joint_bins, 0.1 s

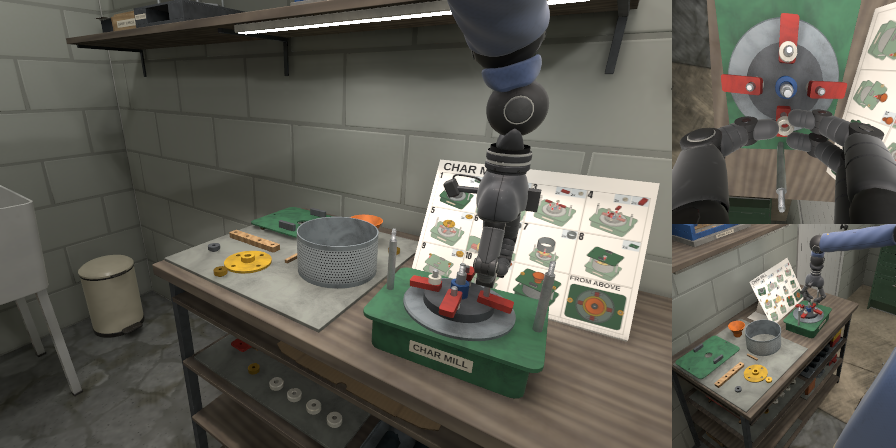R joints 107 46 -125 75 -68 16 101, 895 -511 144, 4 1 -100, 94 33 4, 9, tips 0 -18 158, 15 14 160, -15 14 160. Torso joints 738. Base. Camera 351 -758 433, 61 71 -35, 76 -65 1

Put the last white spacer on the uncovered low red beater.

127 128 128 128 128 128 128 0 128 128 128 128 128 128 128 128 128 128 128 128 128
